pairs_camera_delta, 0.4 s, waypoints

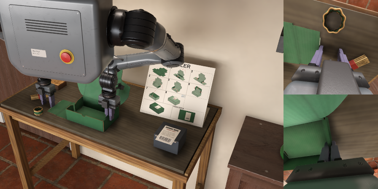R -158 110 1470, -3 85 53, 90 25 -36, 10. L -515 48 1636, -2 85 52, -90 -25 37, 49. Base. Camera 927, 2 -85 -52

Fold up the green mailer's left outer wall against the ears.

R: position x=+2 y=+11 z=+2 rotation rx=-0.3 ry=+0.0 rz=-0.1 grip=-2 | L: position x=+10 y=+5 z=-4 rotation rx=-0.2 ry=+0.1 rz=+0.0 grip=+1 | base forward=+0 left=+0 turn_left=+0.0
